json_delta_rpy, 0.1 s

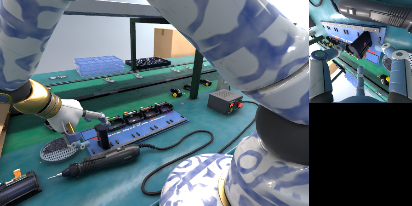R 492 156 91, 17 -63 -76, 63 66 -41, 79, tips 0 -48 147, 41 24 146, -41 24 147. Base. Camera 41 283 399, 69 -57 -44, -63 -78 3

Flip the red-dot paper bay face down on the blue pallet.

{"arm": {"position": {"x": -0.4, "y": -0.1, "z": -3.0}, "rotation": {"roll": -1.4, "pitch": -0.1, "yaw": -2.5}, "grip": 0.57}}
